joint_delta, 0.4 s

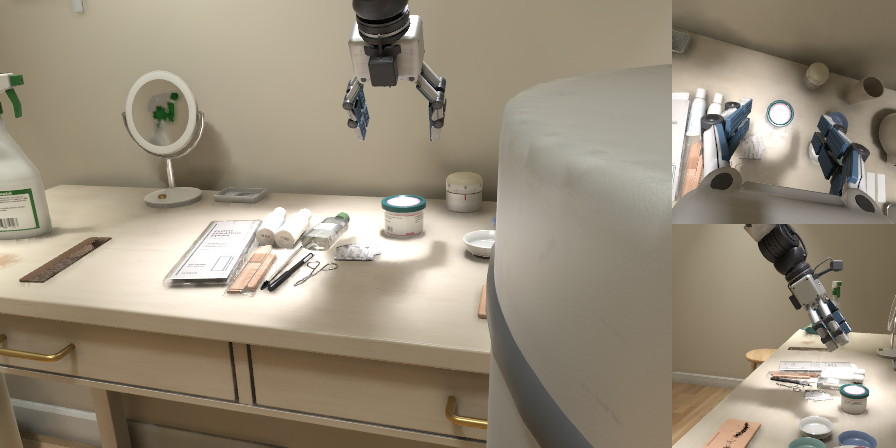R joints 13 59 77 -53 21 -103, 696 -225 180, 41 -39 -83, -69 -73 0, 94. Torso joints 131. Camera -1 234 313, 85 -43 -32, -46 -88 -5

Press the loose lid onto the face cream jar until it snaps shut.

done
